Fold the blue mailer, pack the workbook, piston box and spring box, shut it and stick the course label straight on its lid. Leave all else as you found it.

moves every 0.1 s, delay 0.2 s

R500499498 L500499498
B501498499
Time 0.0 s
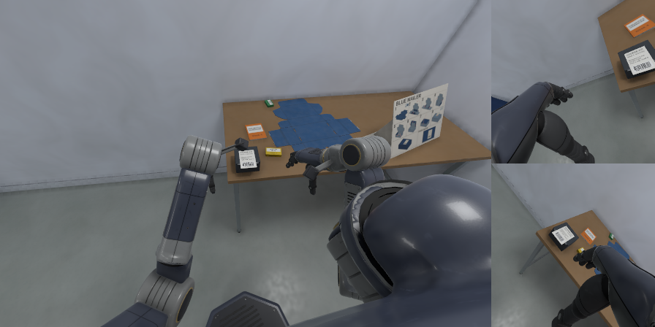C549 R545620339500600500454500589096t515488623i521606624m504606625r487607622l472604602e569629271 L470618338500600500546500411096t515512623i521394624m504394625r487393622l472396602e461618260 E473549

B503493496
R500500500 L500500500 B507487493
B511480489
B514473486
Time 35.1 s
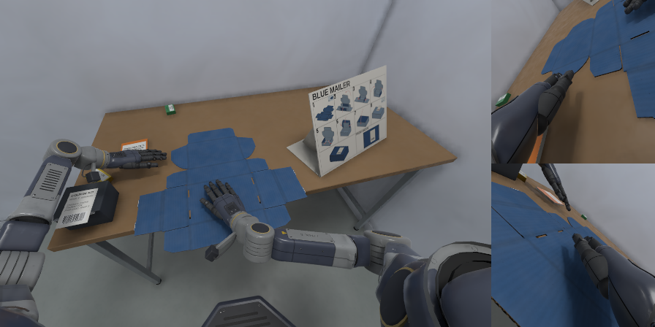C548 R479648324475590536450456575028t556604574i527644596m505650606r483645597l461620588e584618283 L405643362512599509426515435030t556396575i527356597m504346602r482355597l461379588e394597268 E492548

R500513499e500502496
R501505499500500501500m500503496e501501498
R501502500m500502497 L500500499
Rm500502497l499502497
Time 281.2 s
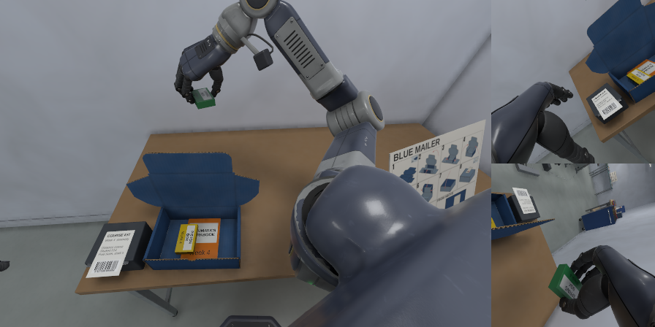C544 R474552364481589542409500459041t515517625i521572625m504573625r487566621l472569609e559555347 L405583260500597526499526403096t515512623i521395624m504393626r487393622l472396603e399594167 E456544

B479523461
B488513478
B496505490
B499503489
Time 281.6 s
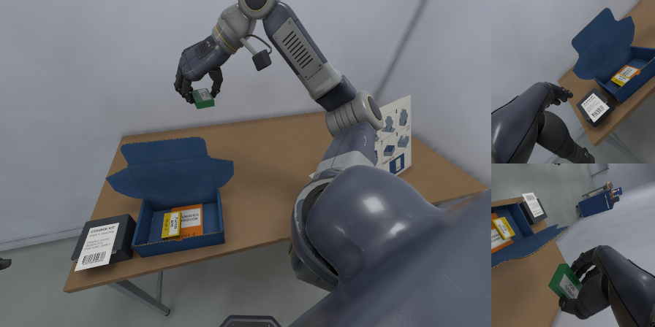C544 R473552365481589542409500459041t516517624i521573625m504573625r487566621l472569609e562555344 L405583260500597526499526404096t515512623i521395624m504393626r487393622l472396603e398594168 E456544

B498507477
B495513463
Rt499511499 B493517451
B491520442
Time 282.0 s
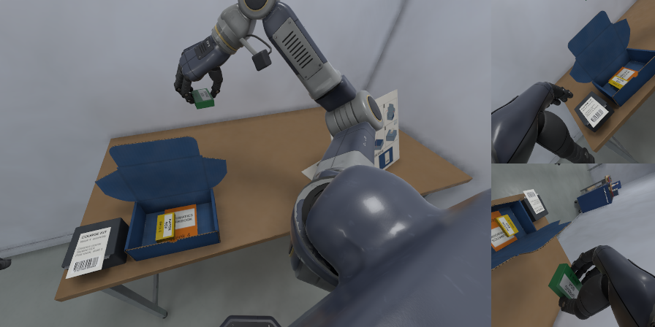C545 R474553364481589541409500459041t516517624i521573625m504573625r487566621l472569609e562555341 L405583259500597525499525403096t515512623i521395624m504393626r487393622l472396603e398594165 E456544

B491523434
B491525429
B491525428
B491525429
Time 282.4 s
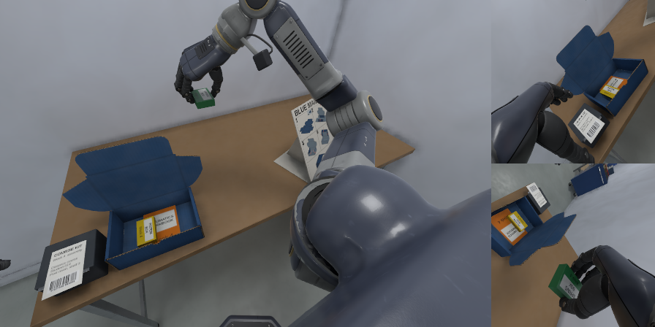C544 R474553364481589541409500459041t515517625i521573625m504573625r487566621l472569609e561555342 L405583260500597526499526403096t515512623i521395624m504393626r487393622l472396603e398594167 E456544

B491524431
B491522436
B492519445
R501500500 B494516455
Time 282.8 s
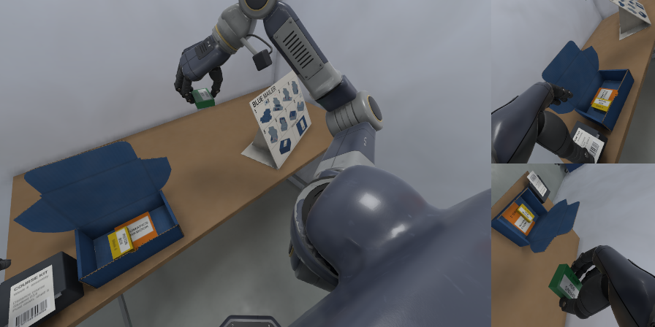C544 R474553364481589541409500459041t515517625i521573625m504573625r487566621l472569609e562555342 L405583260500597526499526403096t515512623i521395624m504393626r487393622l472396603e398594167 E456544

B496511467
B497507480
B499503492
hold
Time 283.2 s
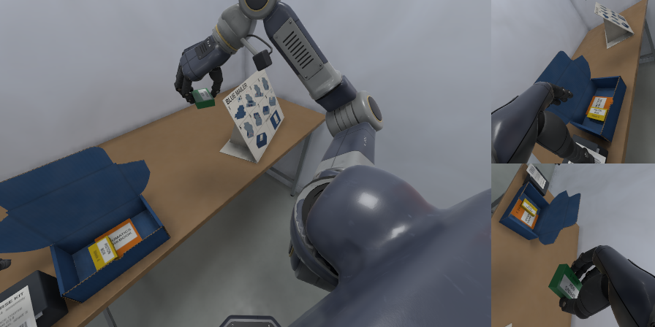C544 R474553365481589541409500459041t515517625i521573625m504573625r487566621l472569609e562555343 L405583260500597526499526403096t515512623i521395624m504393626r487393622l472396603e398594167 E456544

hold
hold
hold
hold
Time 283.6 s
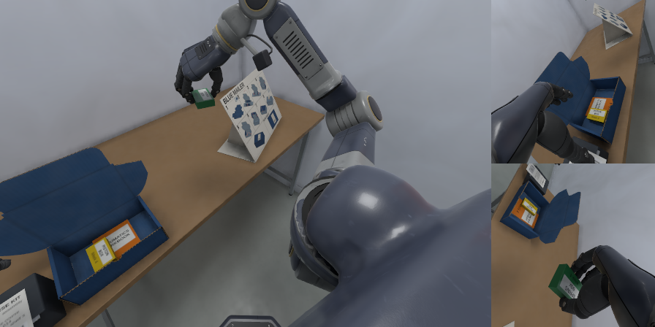C544 R474553364481589541409500459041t515517625i521573625m504573625r487566621l472569609e562555342 L405583260500597526499526403096t515512623i521395624m504393626r487393622l472396603e398594166 E456544

hold
hold
hold
R501504499e499505500 L501504499e500505501
R501512499e499513500 L501512499e500513501
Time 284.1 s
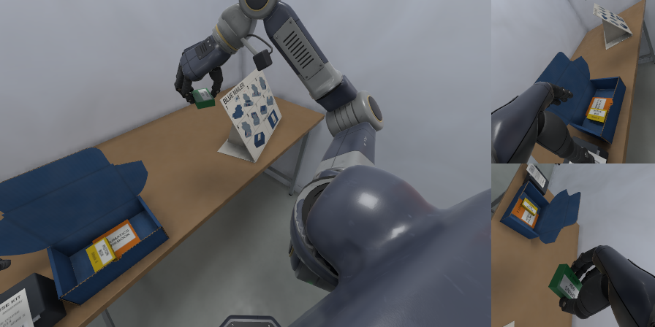C544 R474553364481589541409500459041t515517625i521573625m504573625r487566621l472569609e562555342 L405583260500597526499526403096t515512623i521395624m504393626r487393622l472396603e398594166 E456544

R500520499e500520500 L500520499e501520500
R500524499e500523500 L500525499e502524500
R501523499e500524500 L500524499e502524500
R501520499e499521500 L501520499e500520501
